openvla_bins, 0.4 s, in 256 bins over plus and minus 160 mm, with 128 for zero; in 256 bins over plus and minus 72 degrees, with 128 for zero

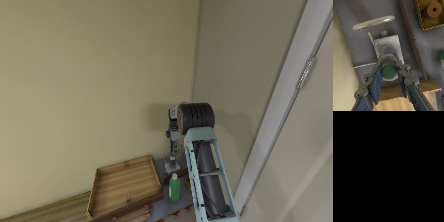R 48 278 784, 0 92 39, 37 36 -86, 27. Base. Camera 741, 0 -92 -38

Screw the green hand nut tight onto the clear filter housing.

128 128 128 128 200 157 46 128 128 128
